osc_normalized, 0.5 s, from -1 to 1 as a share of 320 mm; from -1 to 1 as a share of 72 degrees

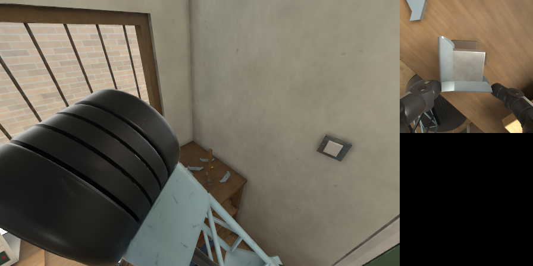R 342 437 82, 1 0 -100, 96 -28 1, 71, tips 0 -49 176, 30 104 173, 0 46 178, -30 95 176. Base. Head -12 33. Camera 27 185 841, 82 -18 -55, -21 -98 0

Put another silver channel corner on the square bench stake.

[0.000, 0.000, 0.000, 0.000, 0.000, 0.000, -0.14, 0.000, -0.043, 0.000, 0.000, 0.023, -0.018, 0.000, 0.048, 0.002, 0.000, 0.052, -0.028, 0.000, 0.000, 0.000, 0.000, 0.000]
